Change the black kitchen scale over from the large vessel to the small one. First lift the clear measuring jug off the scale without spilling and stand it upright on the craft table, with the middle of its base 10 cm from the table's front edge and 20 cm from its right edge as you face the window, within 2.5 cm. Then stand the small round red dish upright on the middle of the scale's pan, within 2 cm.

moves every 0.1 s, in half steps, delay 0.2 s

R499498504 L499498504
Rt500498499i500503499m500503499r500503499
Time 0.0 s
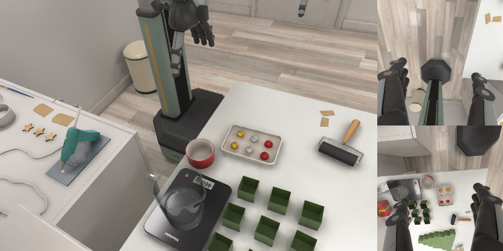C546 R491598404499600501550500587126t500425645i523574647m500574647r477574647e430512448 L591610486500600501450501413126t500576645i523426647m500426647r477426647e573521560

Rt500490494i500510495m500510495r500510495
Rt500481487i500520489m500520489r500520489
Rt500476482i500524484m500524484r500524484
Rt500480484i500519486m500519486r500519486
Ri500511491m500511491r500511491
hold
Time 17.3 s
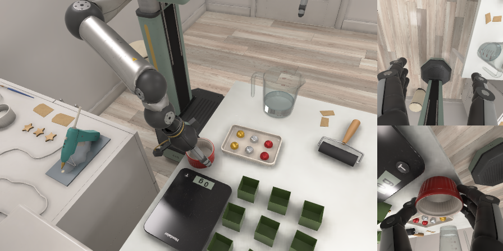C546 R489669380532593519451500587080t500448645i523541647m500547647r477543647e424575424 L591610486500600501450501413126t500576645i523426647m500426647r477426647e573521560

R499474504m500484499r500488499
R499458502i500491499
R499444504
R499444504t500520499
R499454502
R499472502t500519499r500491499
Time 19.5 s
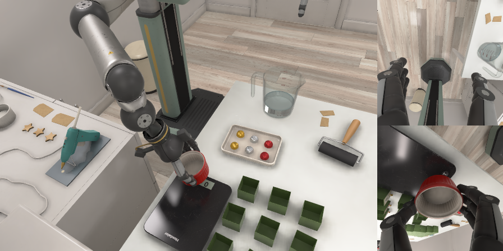C546 R484654357538593503494499600081t500448645i523542647m500547647r477541647e428575422 L591610486500600501450501413126t500576645i523426647m500426647r477426647e574521560

R489498447500534500500
R489502441497532501500e563510482
R489510447497526501500e576508482
R493520466500516500500e579506485
R495524479500508500500e584510489
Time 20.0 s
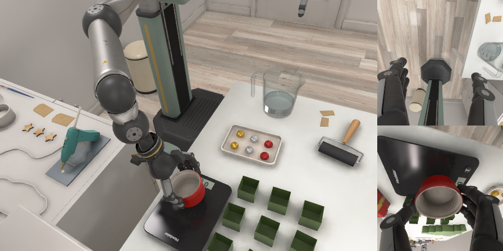C546 R481655341537593490526499596081t500448645i523542647m500547647r477541647e438577419 L591610486500600501450501413126t500576645i523426647m500426647r477426647e574521560

R495522484e585514493
R496520488497502501500e562516498
R498516495i500492499m500486499
R497516503t500508501i500496500m500493500r500497500
R495516507t500499500i500500501m500500501r500501500
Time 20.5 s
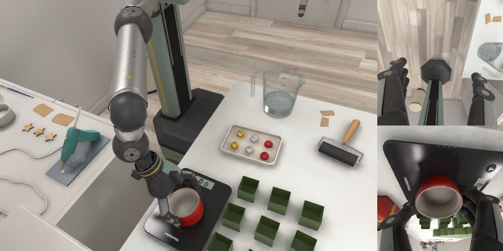C546 R480662333536593488534499594081t500448645i523542647m500547647r477541647e457580417 L591610486500600501450501413126t500576645i523426647m500426647r477426647e573521560

Ri500501500m500501500
R498506506m500501500
Rt500499500i500501500m500501500r500501500
Ri500501500m500501500r500501500
Rt500495500i500506500m500505500r500506500
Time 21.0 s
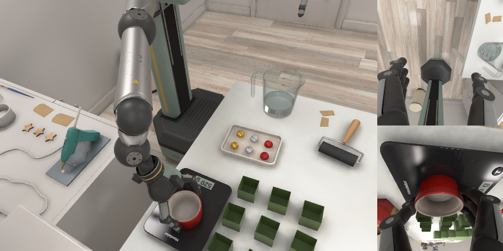C546 R480665332535593487535500594085t500446645i523544647m500548647r477543647e458582417 L591610486500600501450501413126t500576645i523426647m500426647r477426647e573521560

Rt500492500i500511500m500508500r500513500
Rt500491500i500514500m500510500r500514500
Rt500490500i500513500m500511500r500513500
Rt500491500i500512500m500511500r500511500
R500494506t500495500m500507500
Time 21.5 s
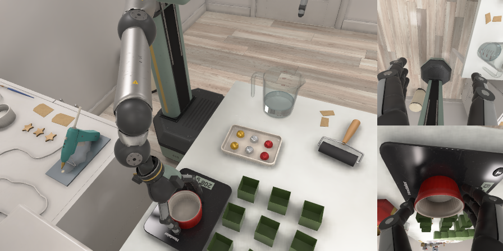C546 R479665332535593487535500594099t500439645i523554647m500556647r477554647e458582417 L591610486500600501450501413126t500576645i523426647m500426647r477426647e573521560

R497490508t500499500m500503499
R493482508e485490499
R488470511e465480498
R485456520e442478503
R478438533e408476508
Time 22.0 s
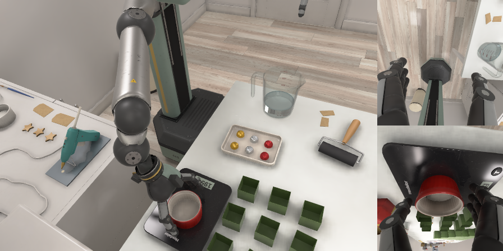C546 R479663332535593487535500594115t500433645i523566647m500566647r477565647e456580417 L591610486500600501450501413126t500576645i523426647m500426647r477426647e573521560

R475420542e390470519
R479418556
R488426566
R495442558
R498460544
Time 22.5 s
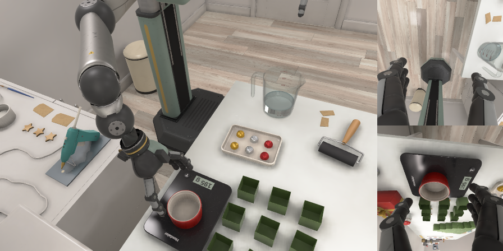C546 R473646340535593486535500594115t500433645i523566647m500566646r477565647e429573422 L591610486500600501450501413126t500576645i523426647m500426647r477426647e573521560

R500478525
hold
R501498504
hold
hold
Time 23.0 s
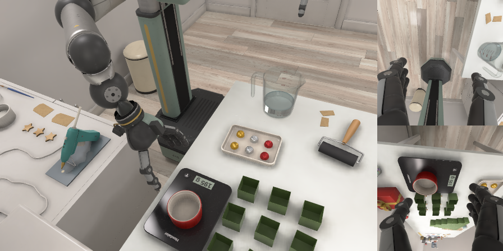C546 R472637349535593487535500594115t500433645i523566647m500566646r477565647e418571427 L591610486500600501450501413126t500576645i523426647m500426647r477426647e573521560

hold
hold
hold
hold
hold
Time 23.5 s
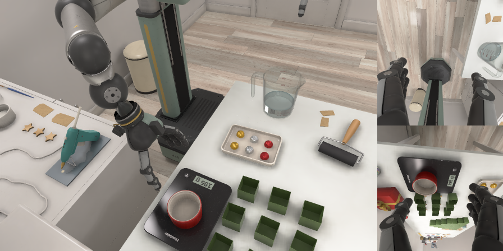C546 R472637350535593487535500594115t500433645i523566647m500566646r477565647e418571427 L591610486500600501450501413126t500576645i523426647m500426647r477426647e573521560

hold
hold
hold
hold
hold
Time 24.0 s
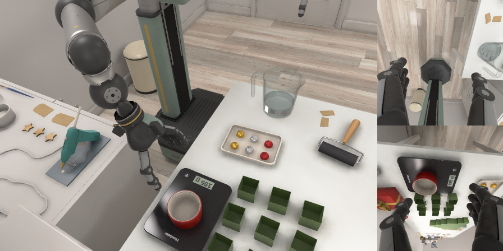C546 R472637350535593487535500594115t500433645i523566647m500566646r477565647e418571427 L591610486500600501450501413126t500576645i523426647m500426647r477426647e573521560

done
